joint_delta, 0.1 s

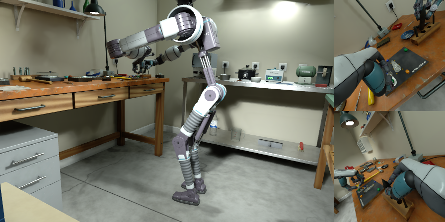R joints 109 66 -118 70 2 61 127, 711 -432 1002, -24 80 -56, 90 40 19, 3, tips 22 43 152, 24 76 154, 9 55 79. L joints 90 19 -85 110 32 -85 76, 639 -160 953, 5 -2 -100, -97 24 -5, 4, tips 24 -40 133, 27 -73 136, 9 -56 79. Torso joints 498. Base. Camera -544 1629 1069, 43 -88 -21, -90 -44 4

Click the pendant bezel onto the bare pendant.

R483505512504516500469497t505530488i506469487m500500500 L500500500500500500500496t501495498i501504498m500500500 B500500500
